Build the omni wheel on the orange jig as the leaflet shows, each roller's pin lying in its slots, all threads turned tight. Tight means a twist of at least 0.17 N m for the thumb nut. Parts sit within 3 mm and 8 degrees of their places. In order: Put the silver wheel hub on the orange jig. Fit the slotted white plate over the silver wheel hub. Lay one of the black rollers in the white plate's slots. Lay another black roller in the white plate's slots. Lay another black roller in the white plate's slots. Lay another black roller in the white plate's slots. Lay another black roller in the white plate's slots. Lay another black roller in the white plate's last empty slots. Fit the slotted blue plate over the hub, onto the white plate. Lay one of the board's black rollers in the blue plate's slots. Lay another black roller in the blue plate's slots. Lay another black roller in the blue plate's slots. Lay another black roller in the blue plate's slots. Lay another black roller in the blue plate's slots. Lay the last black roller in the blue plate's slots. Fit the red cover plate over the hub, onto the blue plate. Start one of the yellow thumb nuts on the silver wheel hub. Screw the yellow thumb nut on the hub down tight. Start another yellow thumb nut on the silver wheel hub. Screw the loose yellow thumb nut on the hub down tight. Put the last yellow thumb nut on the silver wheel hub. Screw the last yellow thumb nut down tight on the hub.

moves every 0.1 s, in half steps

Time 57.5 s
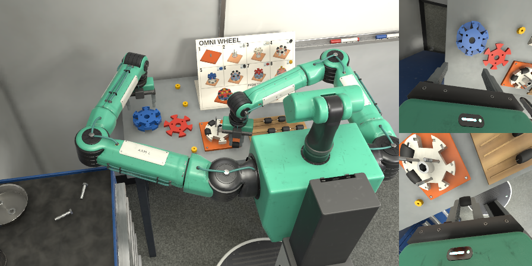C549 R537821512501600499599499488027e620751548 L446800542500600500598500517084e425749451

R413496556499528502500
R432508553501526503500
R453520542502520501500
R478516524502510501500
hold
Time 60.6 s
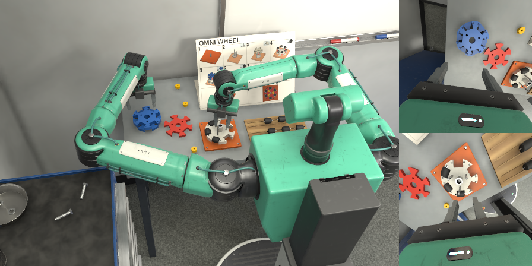C549 R526808527500600500598500481035e618746546 L446800542500600500598500517084e425749451

R606510525498478499500
R606528525498480499500
R603534523500480500500
R603536523501480498500
R603538523501480498500e599516500
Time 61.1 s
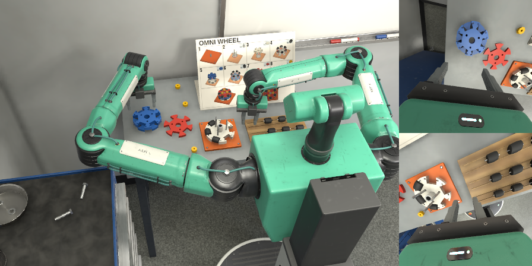C549 R553814534500600499600500500035e645750550 L446800542500600500598500517084e425749451

R601542522501480498500
R595546520500480500500
R579546518498482499500
R558542512499486497500
R530526505501492498500
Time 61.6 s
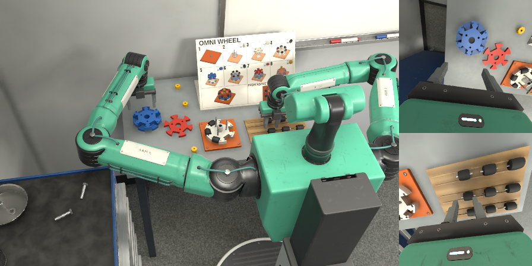C549 R575826539500600499599500516035e667756548 L446800542500600500598500517084e424749451

R511510500
hold
hold
R503504499
R501512498499500502500
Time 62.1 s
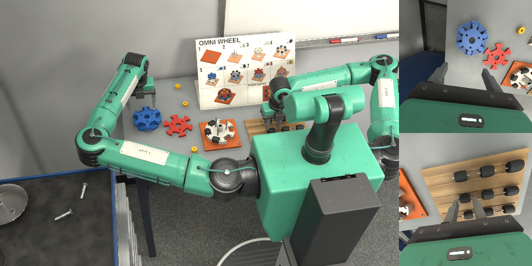C549 R576828540501600499598499518035e668757548 L446800542500600500598500517084e425749451

R501518498
R503516499
R503510499
hold
hold
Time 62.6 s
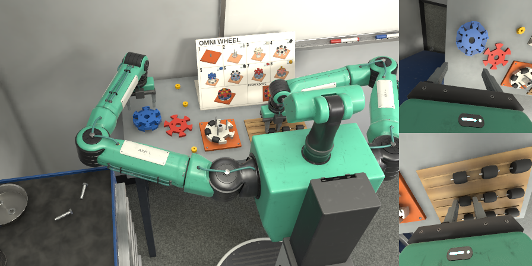C549 R576831540500600499598500518035e668759548 L446800542500600500598500517084e425749451

R501498498
R501498498500500500478
hold
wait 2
R501496498
R496480499500504500500
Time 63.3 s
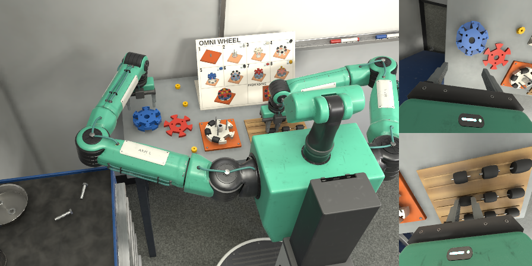C549 R576831540500600499598500518027e667759548 L446800542500600500598500517084e425749451

R484464502500508500500
R454460508500516500500
R423466515502524501500
R407474517502528501500e403484511
R403480518502528501500
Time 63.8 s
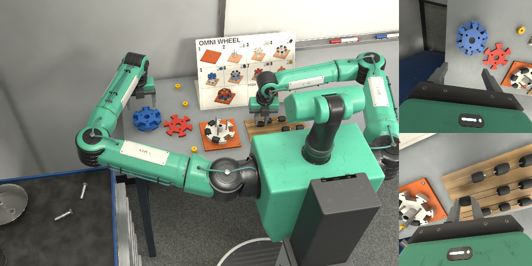C549 R561823542500600499600500501027e653755550 L446800542500600500598500517084e425749451

R403486518500528500500
R403488518499528502500
R403492518501530503500
R407496517502528501500
R422508512502524501500
